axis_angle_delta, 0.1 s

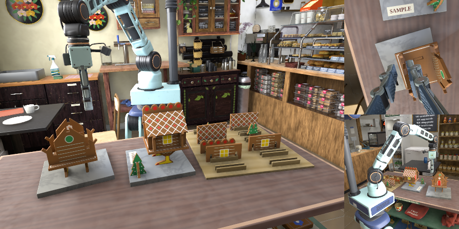R 549 -167 238, 0 0 -100, 93 36 0, 22. Base. Camera 1284 114 427, -95 0 -31, 1 100 -4

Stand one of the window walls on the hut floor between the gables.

position: -2.0 5.0 -0.3; rotation: 0.22 0.39 -0.89 1.1
base: 0.0 0.0 0.0
